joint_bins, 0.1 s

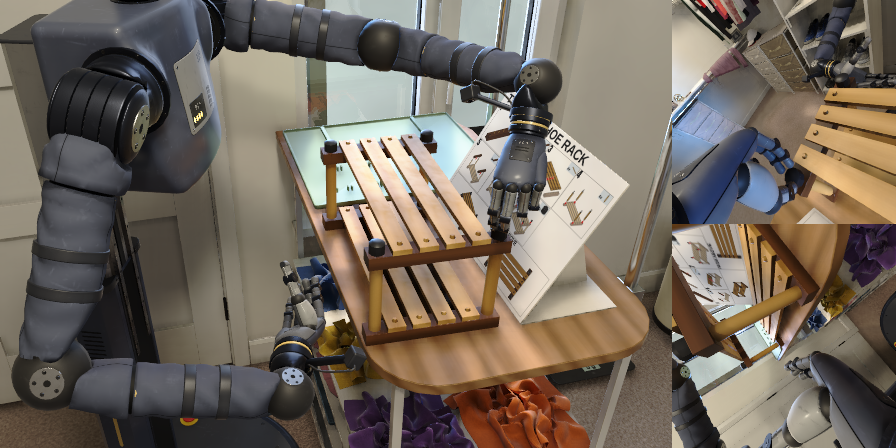R joints -14 32 -14 99 119 -79 55, 290 -99 129, -30 77 56, 24 63 -74, 96, tips 15 -12 123, 21 106 124, 4 106 125, -13 107 122, -28 104 102. L joints 80 8 -76 48 108 -78 -68, 611 -26 217, 0 1 -100, 23 97 1, 17, tips 14 -31 124, 24 -63 125, 6 -63 126, -10 -41 66, -21 -39 59. Torso joints 817. Base. Camera 460 -967 806, -10 83 -55, 99 12 -1

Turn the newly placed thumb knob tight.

128 128 128 128 128 128 128 255 128 128 128 128 128 128 128 128 128 128 128 128 128 128 128 128 133 124 138 128 137 142 44 128 128 128 128 128 128 128 128 128 128 128 128 128 128 128 128 128 128 128
